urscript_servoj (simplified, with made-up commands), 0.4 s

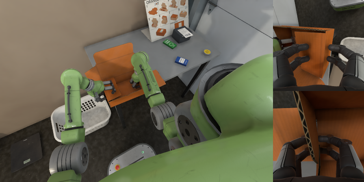R joints 9 -13 60 54 43 -123 -53, 499 -268 797, 4 -1 -100, 6 100 -1, 0, tips 19 -8 127, 18 5 126, -18 6 128, -18 -7 128. L joints -18 -9 65 51 69 -121 -28, 486 -55 872, -3 -47 -88, 5 88 -47, 46, tips 18 31 130, 18 -31 130, -18 -31 131, -18 31 131. Torso joints 688. Base. Camera 88 -31 1519, 45 -24 -86, -47 -88 0
right: servoj([0.1657, -0.2270, 1.0484, 0.9495, 0.7464, -2.1534, -0.9261])
right: rq_move(255)
right: set_thumb([0.019, -0.008, 0.127])
right: set_index([0.018, 0.005, 0.126])
right: set_middle([-0.018, 0.006, 0.128])
right: set_ring([-0.018, -0.007, 0.128])
left: servoj([-0.3172, -0.1575, 1.1272, 0.8867, 1.1995, -2.1104, -0.4900])
left: rq_move(163)
left: set_thumb([0.018, 0.031, 0.130])
left: set_index([0.018, -0.031, 0.130])
left: set_middle([-0.018, -0.031, 0.131])
left: set_ring([-0.018, 0.031, 0.131])
set_torso([0.688])
set_base([0.000, 0.000, 0.0000])

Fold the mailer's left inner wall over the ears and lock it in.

right: servoj([0.1653, -0.2214, 1.0227, 0.9434, 0.7343, -2.1267, -0.9393])
right: set_thumb([0.019, 0.005, 0.120])
right: set_index([0.018, -0.014, 0.115])
right: set_middle([-0.018, -0.015, 0.113])
right: set_ring([-0.018, 0.015, 0.113])
left: servoj([-0.4816, -0.0982, 1.1089, 0.8593, 0.9017, -2.1607, -0.3636])
left: rq_move(161)
left: set_index([0.018, -0.032, 0.131])
left: set_middle([-0.018, -0.032, 0.131])
set_torso([0.687])
